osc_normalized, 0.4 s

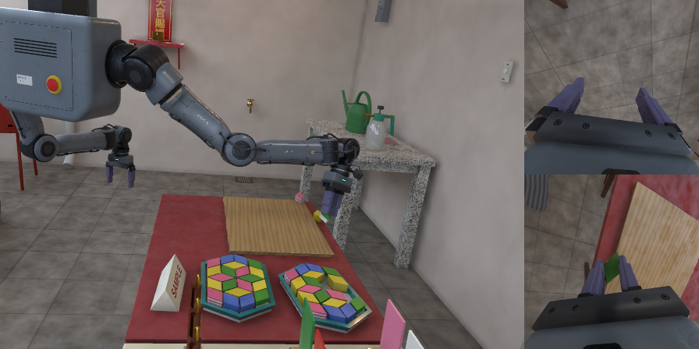R 279 -775 831, -37 6 -93, -74 58 34, 28. L 498 138 684, 0 0 -100, 0 100 0, 94. Base. Camera -1052 -904 1340, 92 25 -30, 29 -95 11

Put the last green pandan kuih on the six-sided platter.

[-0.331, -0.089, 0.042, -0.365, -0.107, -0.231, 0.48, 0.000, 0.000, 0.000, 0.000, 0.000, 0.000, -1.00, 0.000, 0.000, 0.000]
